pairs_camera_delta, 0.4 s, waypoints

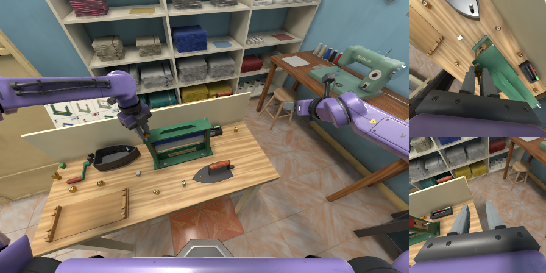R 349 -125 597, -9 -26 96, 99 -9 7, 38. L -240 -11 591, 0 64 76, 60 -61 51, 17. Base. Head 0 50. Camera 704, 0 -64 -77

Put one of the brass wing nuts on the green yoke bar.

R: position x=+0 y=+0 z=+0 | L: position x=-1 y=+3 z=+8 rotation rx=+0.5 ry=+0.6 rz=+0.6 grip=-17 | base forward=+0 left=+0 turn_left=+0.0
